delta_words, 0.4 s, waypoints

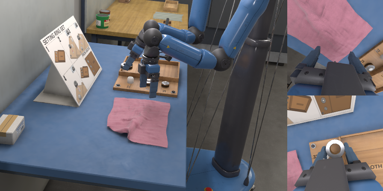R -29 635 1641, -45 89 5, 12 0 99, 58. L 67 620 1337, 0 100 0, -37 0 93, 94. Base. Camera 722, 4 44 90, 100 -8 0

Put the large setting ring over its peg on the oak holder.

R right 10 down 2 near 22 tipaway 0 close 11 L right 0 B500500500
